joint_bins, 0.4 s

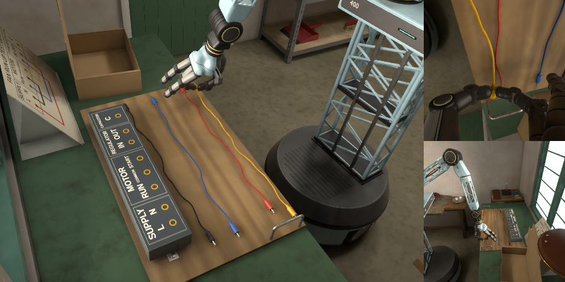R joints 1 53 -17 114 1 1 3, 661 -217 52, 17 -26 -95, 95 -21 23, 5, tips 0 -17 158, 30 109 168, 0 11 160, -30 108 169. Torso joints 616. Camera 1213 661 847, -42 -57 -71, -84 53 7

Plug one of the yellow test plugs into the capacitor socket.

151 117 158 141 156 77 162 0 128 130 127 128 126 129 128 125 127 128 127 129 128
